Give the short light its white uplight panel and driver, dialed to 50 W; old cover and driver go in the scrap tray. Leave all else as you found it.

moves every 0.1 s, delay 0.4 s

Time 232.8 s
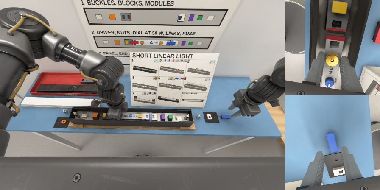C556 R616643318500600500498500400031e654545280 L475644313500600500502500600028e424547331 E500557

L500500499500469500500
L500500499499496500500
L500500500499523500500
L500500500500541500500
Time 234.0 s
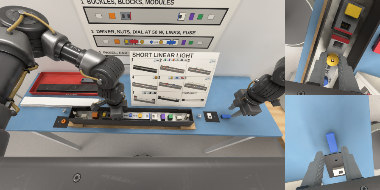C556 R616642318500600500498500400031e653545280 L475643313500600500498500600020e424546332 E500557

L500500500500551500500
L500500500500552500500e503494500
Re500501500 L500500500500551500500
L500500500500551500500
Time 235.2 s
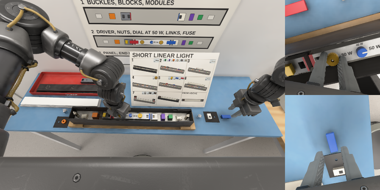C556 R616643318500600500498500400031e654545280 L475643313500600500584500445020e426543332 E500557

L500500500500536500500e504495500
L500500500500533500500
L500500500500521500500
hold
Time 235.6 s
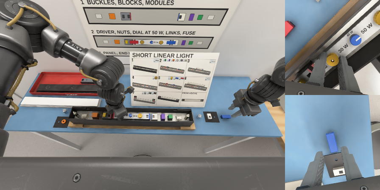C556 R616643318500600500498500400031e653545280 L475643313500600500548500412021e427542332 E500557

hold
hold
L499500500500501500514
L499500500500501500509
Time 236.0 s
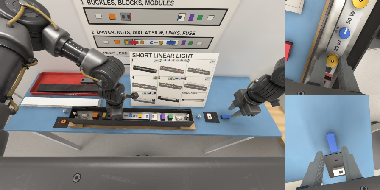C556 R616643318500600500498500400031e653545280 L475644313500600500513500401020e428541332 E500557

hold
hold
hold
hold
L501495500500493500500
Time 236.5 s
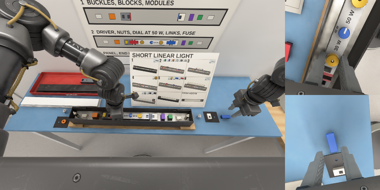C556 R616643318500600500498500400031e653545280 L475644313500600500512500401029e428541332 E500557

L500489500500485500500
L500482500500476500500
L499476500500468500500
L499473501500461500500
L499473502500457500505e495476496
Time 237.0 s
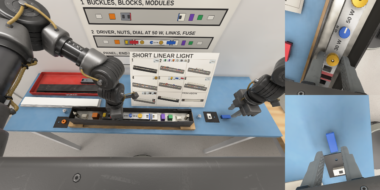C556 R616643318500600500498500400031e653545280 L475643313500600500515500401029e428540332 E500557

L497477507500456500500e493477495
L494482513500455500500
L491489519499456500497
L488495524500456500500
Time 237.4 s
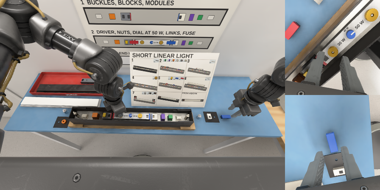C556 R616643318500600500498500400031e653545280 L475634314500600500556500417029e426533331 E500557

L487499527500455500500
L487501528500456500500
L488503527500455500500e488506498
L489506523500456500500e491508499
